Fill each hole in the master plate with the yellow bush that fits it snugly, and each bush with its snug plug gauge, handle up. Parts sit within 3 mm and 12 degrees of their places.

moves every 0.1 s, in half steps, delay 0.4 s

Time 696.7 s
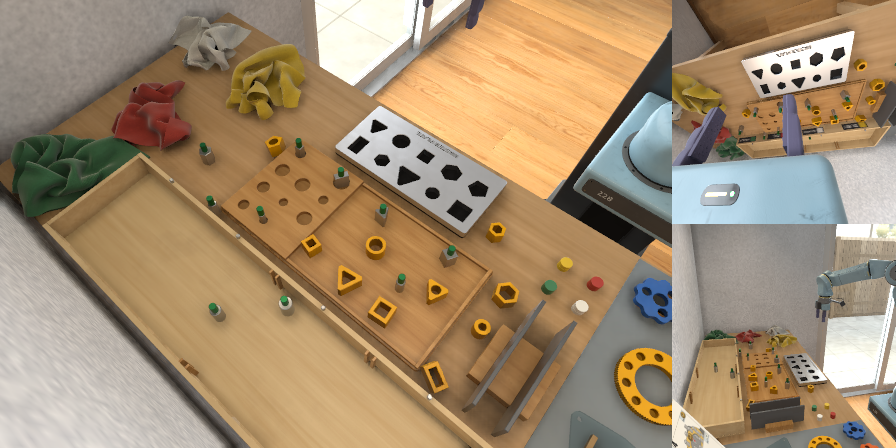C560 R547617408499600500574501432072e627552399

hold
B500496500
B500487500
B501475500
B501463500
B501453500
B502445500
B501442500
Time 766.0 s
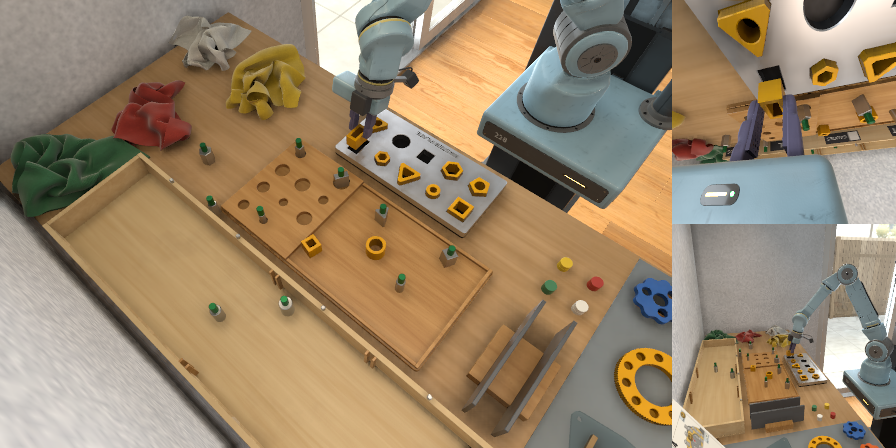C560 R507670397485597480576498435023e562561434

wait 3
R501502502
R502506503500500503500
R502506503
R501506502
R500510500
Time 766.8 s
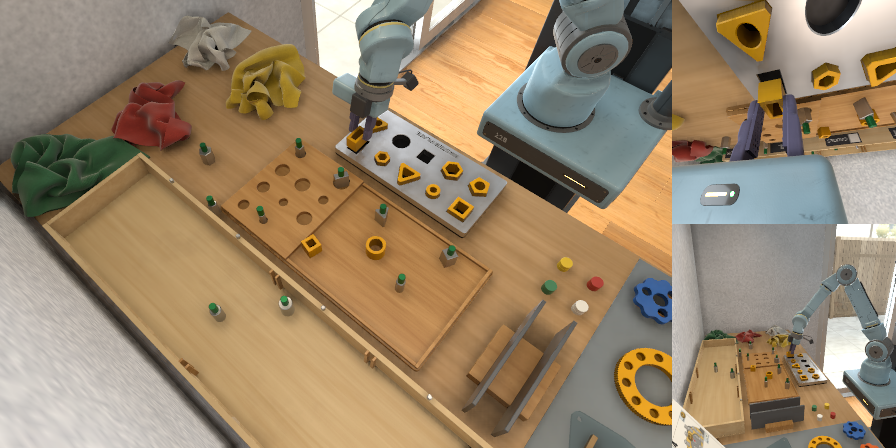C560 R507671397485597481576498435023e561561434

R500510500
R500510500
R500514500
R500518500
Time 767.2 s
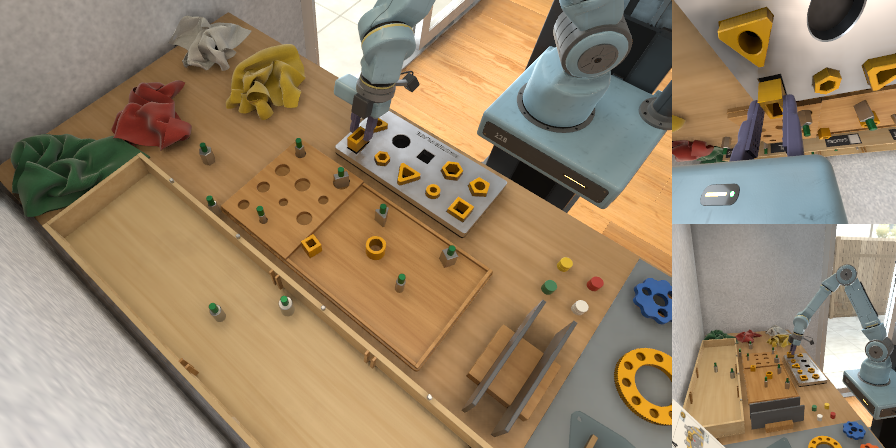C560 R507672398484597480576499435023e561561434

R500514500
R500510500
hold
hold
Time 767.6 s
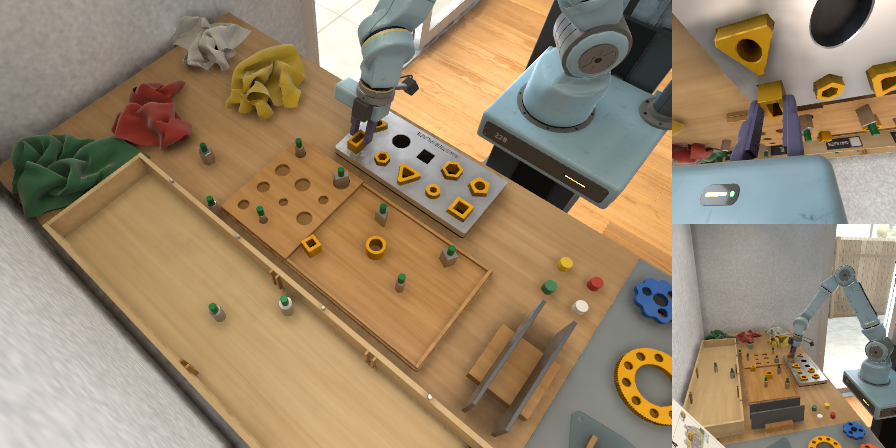C560 R507675398484597480576499435023e559562433

R502502499500500500515
R503502498500500500508
hold
hold
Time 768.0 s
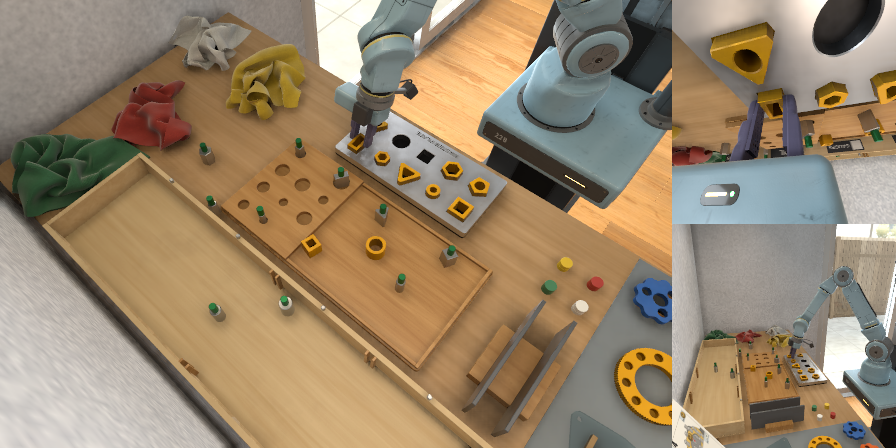C560 R507677398484597480576499435023e558563433

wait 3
R499482498
R495462491502502499500
R489454470505504496500e518488484
R478456446508506491503
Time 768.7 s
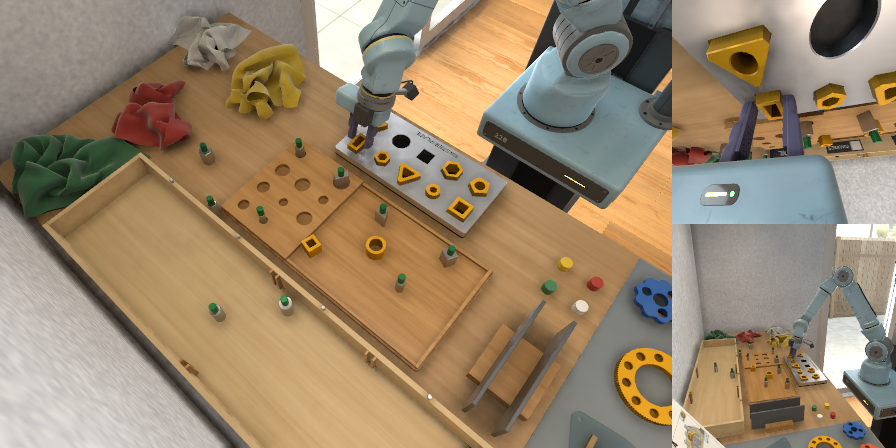C560 R507677397484597480576499435031e558563433

R469464425511510489500
R463476410511512489500
R460490404512512486500
R459496402512512486500
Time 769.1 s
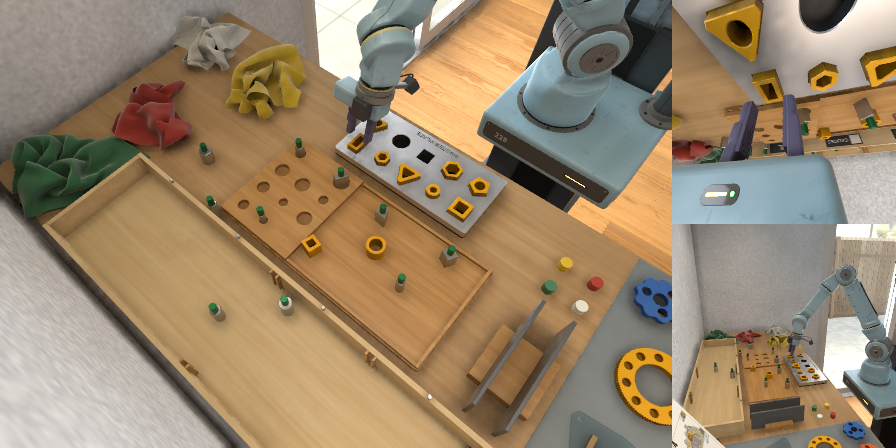C560 R506670394485597482575499433031e561561431

R461498401513510487500
R462500403511510489500
R463504407510510487500
R465506413510510487500
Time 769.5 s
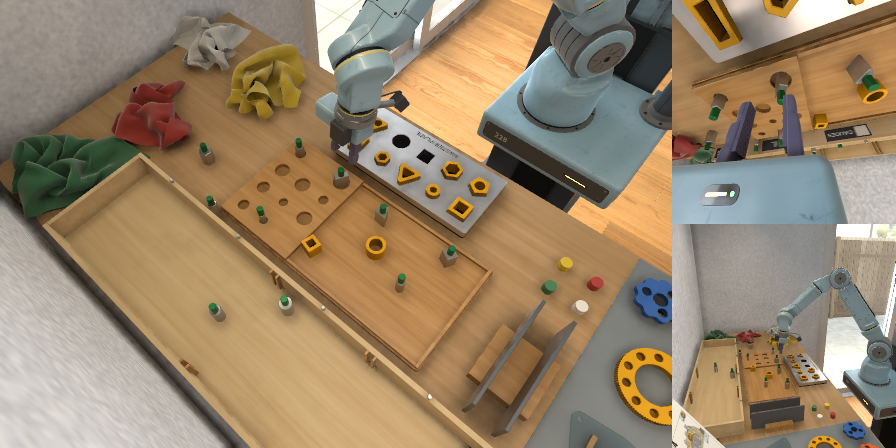C560 R499664376493599491569498427034e556566417

R468514421510510490500
R471524427508510491500
R478530446505506493500
R487530474503502498500
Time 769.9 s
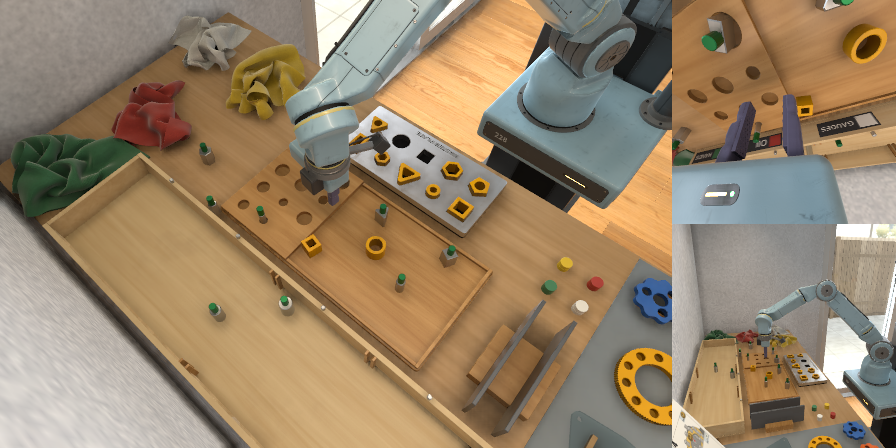C560 R490664354503600500563499422034e547580400

R495520494
R499508498
hold
R500500500
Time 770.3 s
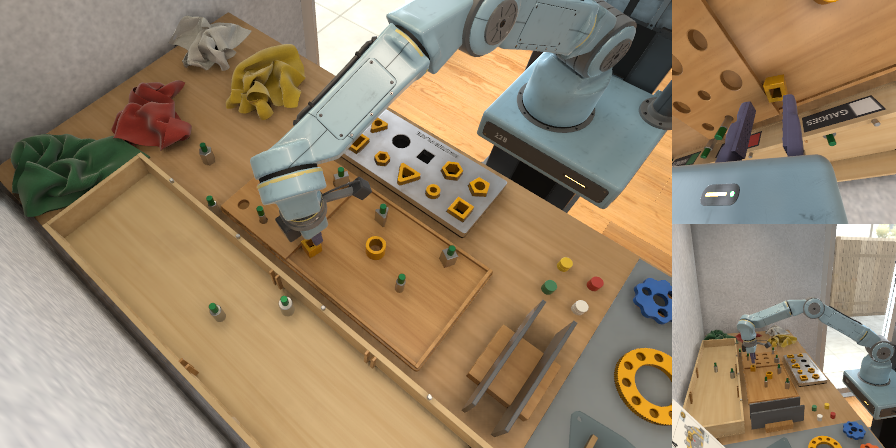C560 R484669339510599507557500418034e540598385

hold
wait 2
R501506502
R501514504498500501500
R501518504
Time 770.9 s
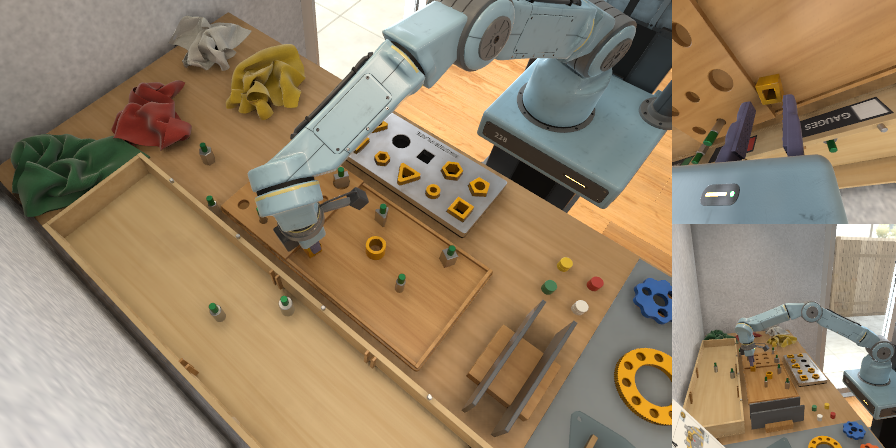C560 R484671338510599507557500418034e540601384

R501518502
R500516500
R498512501500500500466
hold
R498502501
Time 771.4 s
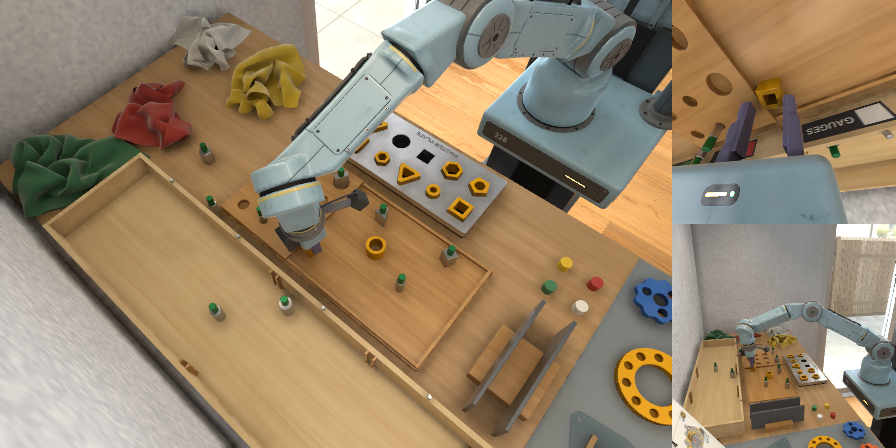C560 R484674338509599506557500418034e539601385

R498500501
hold
R500494500
R500490500
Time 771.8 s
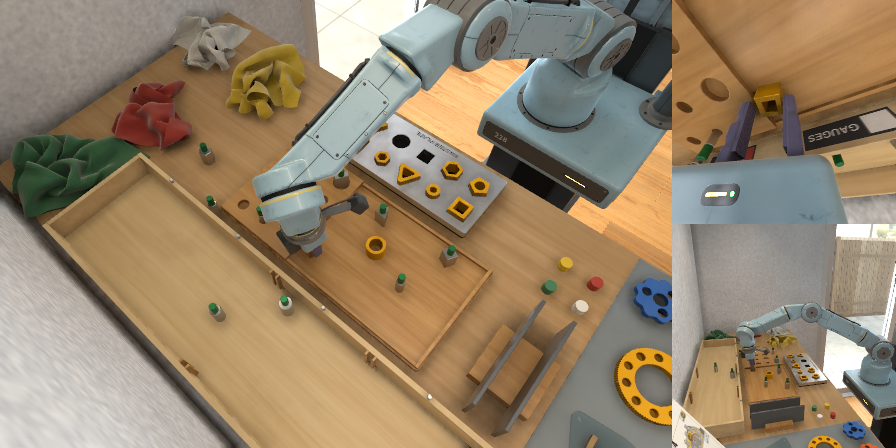C560 R484676339510599506557500418034e539602385

R500482500
R500478500
R500484500
hold
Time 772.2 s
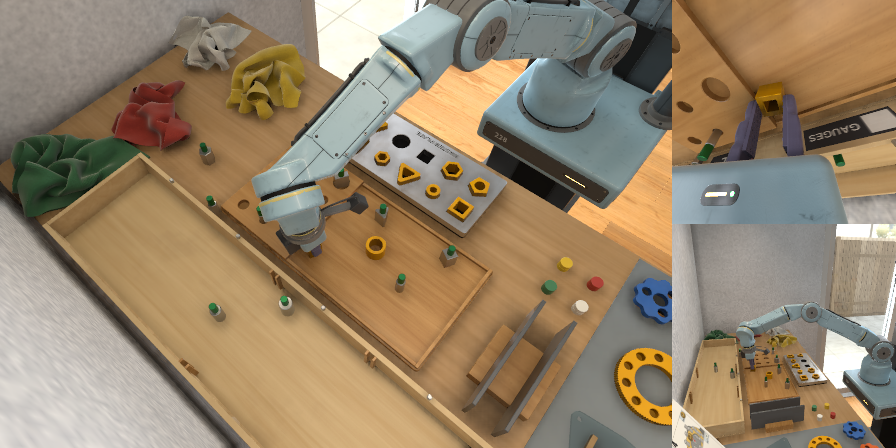C560 R484676339510599506557500418025e539602385

R500500500
hold
R501498502
R502486503
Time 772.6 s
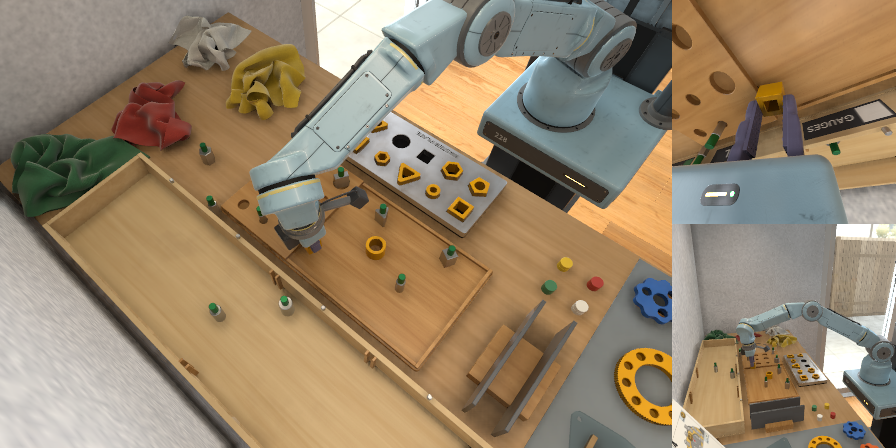C560 R484672339509599506557500418025e540600385

R509474508
R524478522500498500500
R541488536500496500500e521440537
R558494551500494500500e530428548
R571496561500490500500e539422550
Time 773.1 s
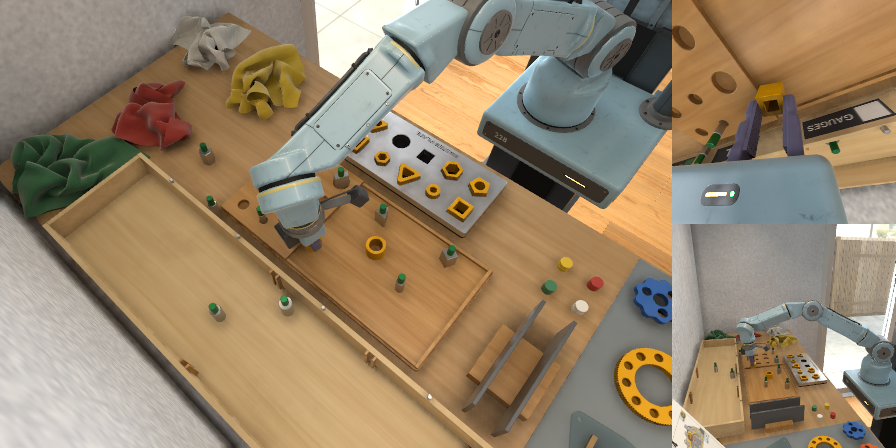C560 R484671339510599506557499418025e540599385

R577496566502488499500e544428550
R578498571502488499500
R579500572502488499500
R578498571502490499500
